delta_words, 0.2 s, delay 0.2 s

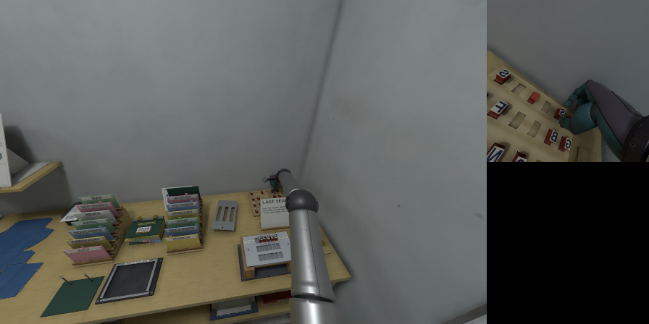R 198 736 825, 4 100 7, -16 -7 98, 14, tips 15 27 124, 15 67 126, 6 43 74, -10 41 66, -21 39 60. Base. Camera 784, 0 54 84, 100 0 0

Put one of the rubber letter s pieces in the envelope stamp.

R left 1 down 16 tipaway 0 close 9t500506500i500494500m500500500r500500500l500500500 B500500500
